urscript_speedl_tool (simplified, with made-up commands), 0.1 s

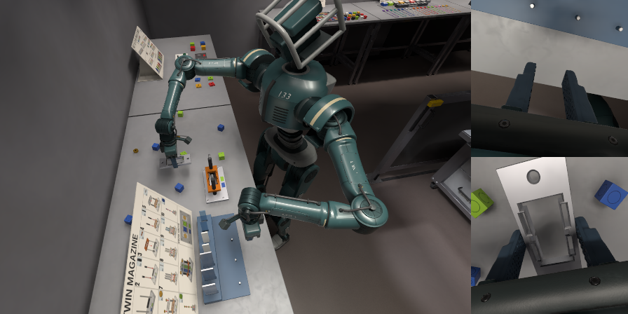R -298 813 719, -1 100 0, 21 0 -98, 58. L 34 772 344, 0 100 0, -19 0 98, 32. Base. Camera 919, -1 74 67, 100 1 0

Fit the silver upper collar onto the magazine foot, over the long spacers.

right: speedl(in_tool([0.095, 0.054, -0.192, 0.00, -0.02, 0.78]), a=5)
right: rq_move(142)
left: speedl(in_tool([0.000, 0.000, 0.000, 0.00, 0.00, 0.00]), a=5)
left: rq_move(180)
set_base([0.000, 0.000, 0.00])
